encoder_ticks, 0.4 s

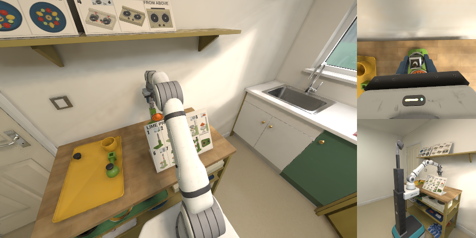R joints 7 45 60 5 54 -13, 816 -73 248, 38 3 -93, 7 -100 0, 40. Torso joints 564. Base. Camera 0 111 726, 69 -35 -63, -46 -89 0
2124,2557,2730,2106,2658,1904,40,564,0,0,2048

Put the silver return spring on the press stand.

2124,2562,2743,2107,2640,1902,36,564,0,0,2048
